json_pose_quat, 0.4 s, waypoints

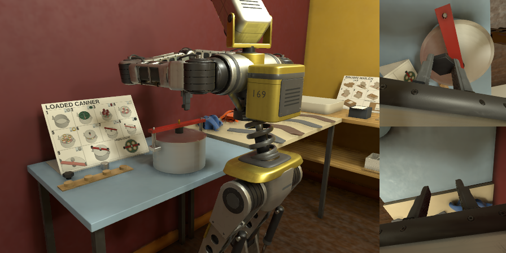R 569 -213 258, 0 0 -100, 100 0 0, 48. L 373 -30 246, 0 0 -100, -86 51 0, 33. Base. Camera -543 821 469, 70 -67 -24, -69 -73 0
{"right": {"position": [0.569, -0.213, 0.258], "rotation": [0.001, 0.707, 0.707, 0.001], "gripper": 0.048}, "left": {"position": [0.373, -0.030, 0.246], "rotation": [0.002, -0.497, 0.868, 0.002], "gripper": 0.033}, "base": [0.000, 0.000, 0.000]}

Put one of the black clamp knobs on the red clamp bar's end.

{"right": {"rotation": [-0.005, 0.707, 0.707, 0.006]}, "left": {"position": [0.348, -0.099, 0.251], "rotation": [0.001, -0.498, 0.867, -0.001], "gripper": 0.023}}
